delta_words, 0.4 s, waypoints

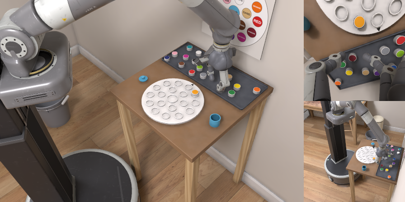R 208 824 882, -1 100 2, -31 -2 95, 45, tips 0 -35 175, 30 125 157, 0 33 178, -30 124 157. Base. Camera 1687, -5 72 69, 100 7 0

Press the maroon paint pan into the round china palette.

R right 28 down 11 away 6 cw 2 close 1t500500500i500499501m500499500r500500500 B500500500
